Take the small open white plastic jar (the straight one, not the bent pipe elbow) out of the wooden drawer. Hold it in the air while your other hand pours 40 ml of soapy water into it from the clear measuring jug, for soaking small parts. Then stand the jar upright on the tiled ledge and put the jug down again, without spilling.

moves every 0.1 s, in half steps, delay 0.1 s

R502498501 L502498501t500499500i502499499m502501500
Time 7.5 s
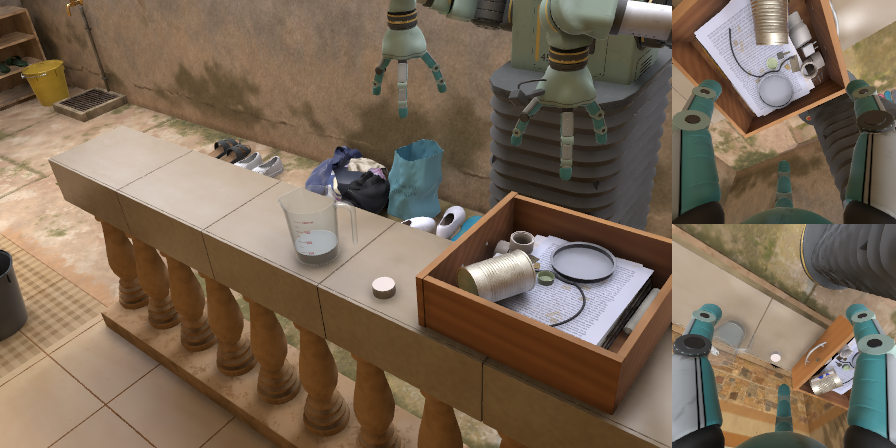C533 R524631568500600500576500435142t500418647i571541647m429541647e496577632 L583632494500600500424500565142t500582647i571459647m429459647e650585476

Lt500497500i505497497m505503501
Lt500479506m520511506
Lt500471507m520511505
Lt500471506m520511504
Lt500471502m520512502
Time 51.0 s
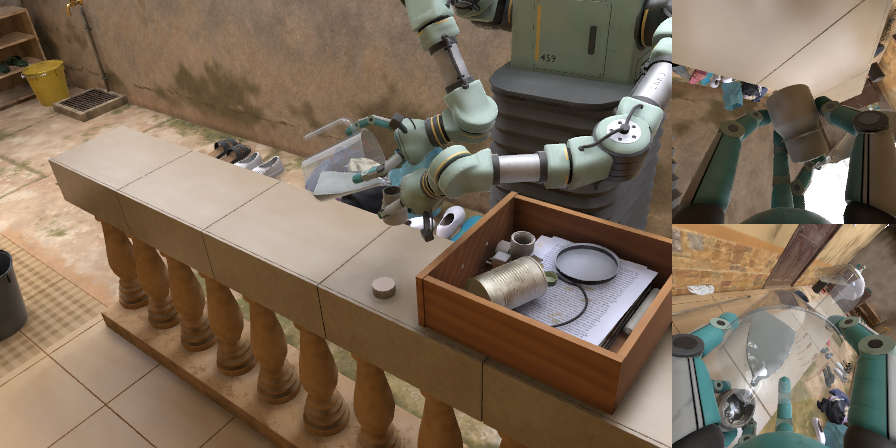C533 R497648535408535518514488598109t500436647i551531647m445533647e535571564 L515677533460564565418506443041t500546647i514484651m487487650e609635497

Rt502520500
Rt502520500i464481493
Rt502520500
Rt502520500
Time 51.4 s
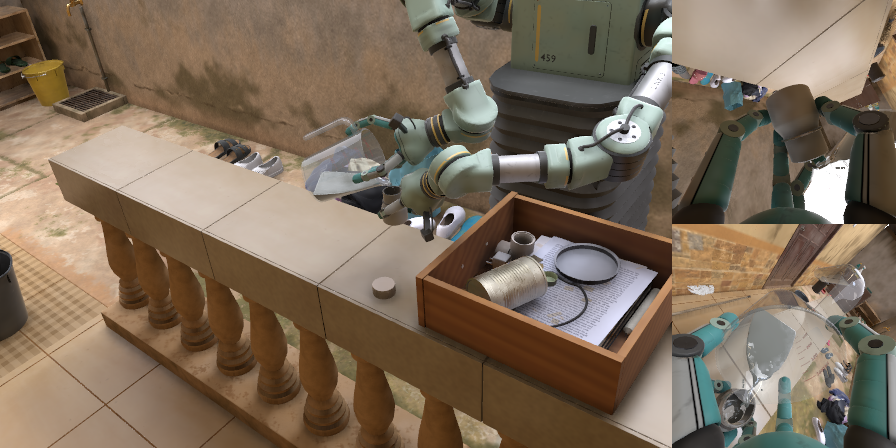C533 R497648535408535518514488598109t500436647i550531647m445533647e535571564 L515677533460564565418506443041t500546647i514484651m487487650e609635497

Rt502520500
Rt502520500
Rt502520500
Rt502520500
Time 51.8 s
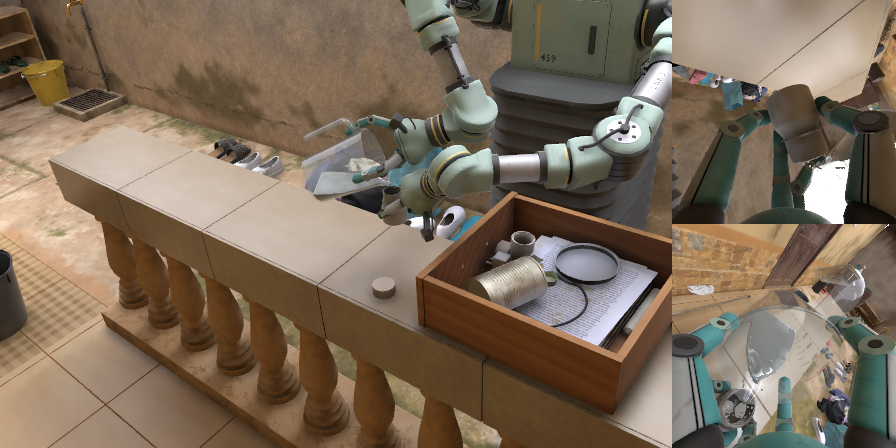C533 R497648535408535518514488598109t500436647i550531647m444533647e535571564 L515677533460564565418506443041t500546647i514484651m487487650e609635497

Rt502520500
Rt502520500
Rt502520500
Rt502520500
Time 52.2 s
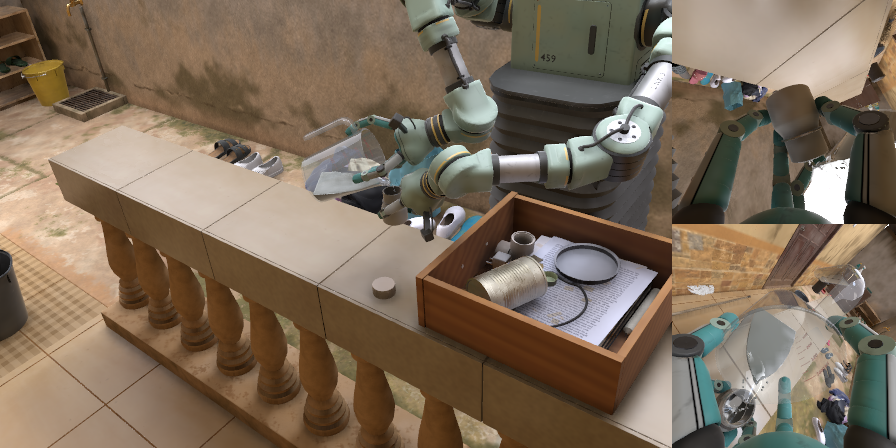C533 R497648535408535518514488598109t500436647i550531647m444533647e535571564 L515677533460564565418506443041t500546647i514484651m487487650e609635497

Rt502520500
R503496504t502520500m535484497
R501496503500500500500t502520500
R500496504499500497500t502520500
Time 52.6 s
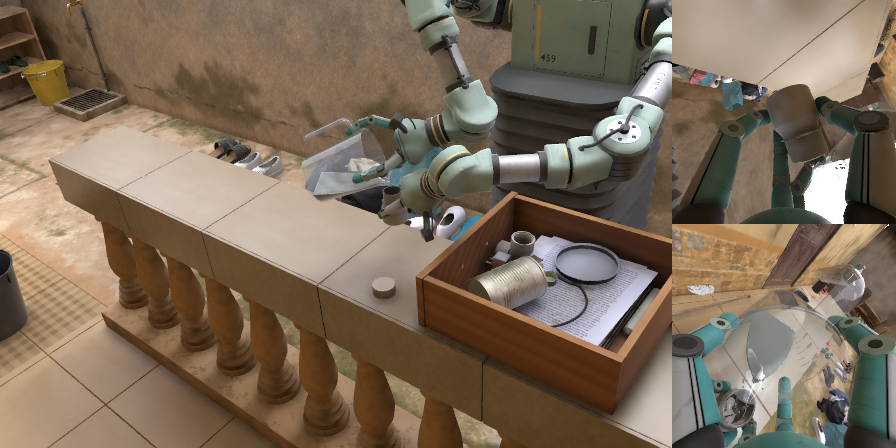C533 R497648535408535518514488598109t500436647i550531647m444533647e535571564 L515677533460564565418506443041t500546647i514484651m487487650e609635497

R498498504498500495500t502520500
R498498504499500493500t502520500
R496500503498500492500t502520500
R497500501499500490500t502520500
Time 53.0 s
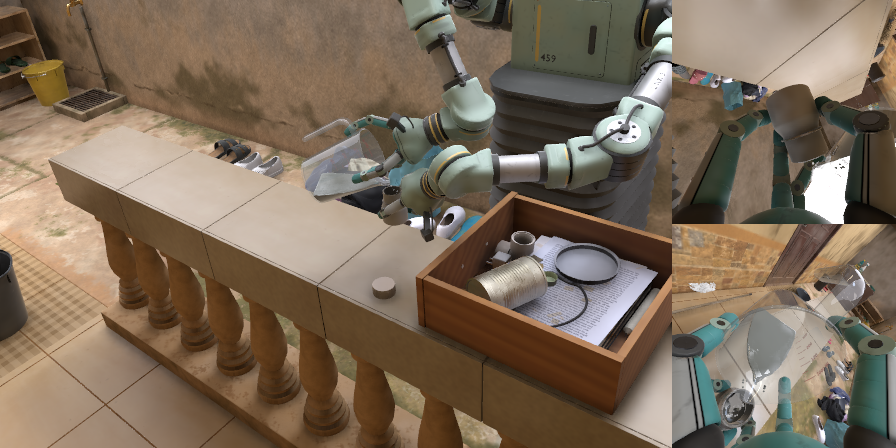C533 R496649536410539518514488598109t500437647i550531647m444533647e532571566 L515677533460564565418506443041t500546647i514484651m487487650e609635497

R496500503498500492500t502520500
R498498504499500493500t502520500
R499498502498500495500t502520500
R501498503t502520500i465480493
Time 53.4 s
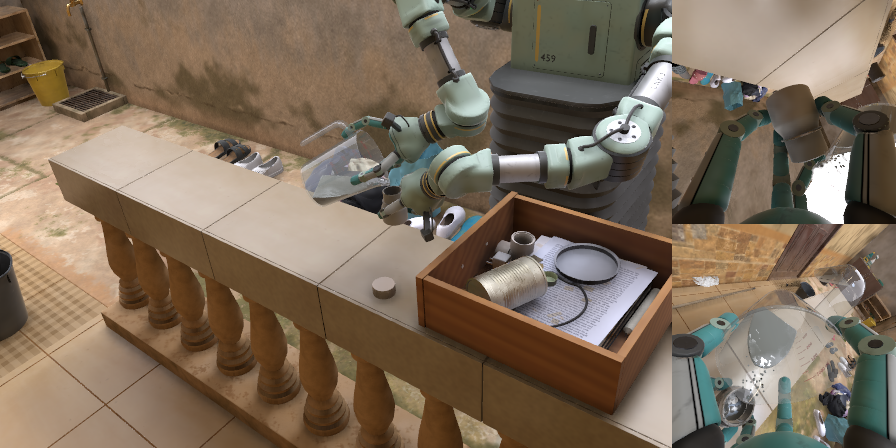C533 R496650536412544517513488598109t500437647i550531647m444533647e530570569 L515677533460564565418506443041t500546647i514484651m487487650e609635497

R501498503499500497500t502520500
Rt502520500
Rt502520500
Rt502520500i465481493
